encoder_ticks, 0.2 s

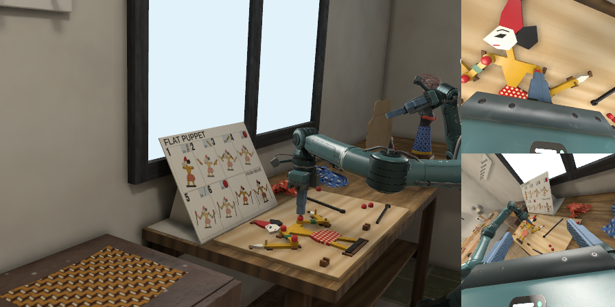R joints 30 64 25 140 -80 72 40, 348 -213 319, 68 67 -29, 55 -73 -40, 110. L joints 92 39 -88 79 -89 94 33, 545 233 59, 0 1 -100, -11 -99 -1, 0. Torso joints 242. Base. Camera 194 1544 514, 39 -89 -22, -91 -41 4
2389,2771,2330,3646,1142,2873,2507,110,3095,2491,1052,2945,1032,3121,2429,0,242,0,0,2048

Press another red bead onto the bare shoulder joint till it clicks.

2388,2770,2330,3645,1141,2873,2506,110,3114,2466,1063,2959,1028,3123,2457,33,243,0,0,2048
